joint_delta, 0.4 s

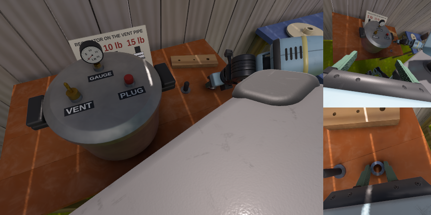R joints 121 90 -127 119 -142 47 -105, 418 -497 18, 45 -17 -88, -36 -93 0, 38. L joints 117 88 -23 139 -45 78 39, 273 239 477, 45 -62 -65, -59 -75 31, 110. Torso joints 372. Base. Head -36 57. Camera 183 -41 540, 44 -32 -84, -59 -81 0

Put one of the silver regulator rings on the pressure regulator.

R517507535531544540454462 L499501499500500499498500 B500500500 E501500
